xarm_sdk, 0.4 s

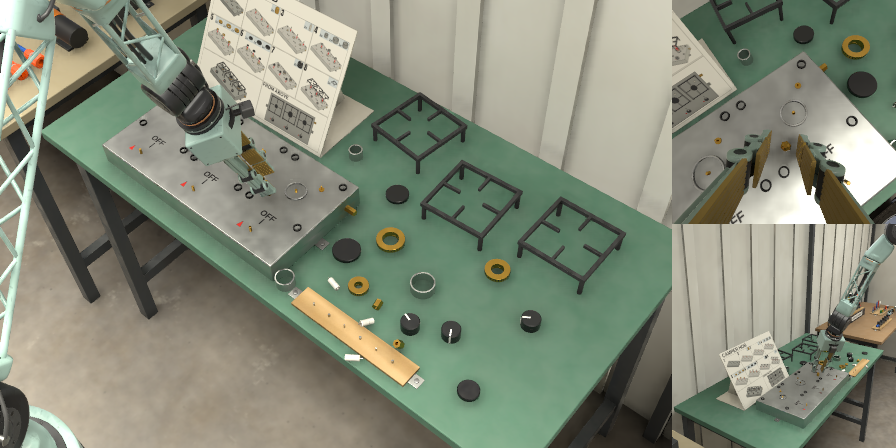R 761 178 107, 35 -14 -93, -67 -73 -14, 40. Camera 22 -810 1435, 43 46 -78, 67 -74 -6
arm.set_servo_cartesian([760.6, 178.2, 107.4, -171.3, -20.6, -45.5])
arm.set_gripper_position(191)

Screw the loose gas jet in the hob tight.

arm.set_servo_cartesian([761.7, 176.7, 107.1, -173.5, -14.7, -46.8])
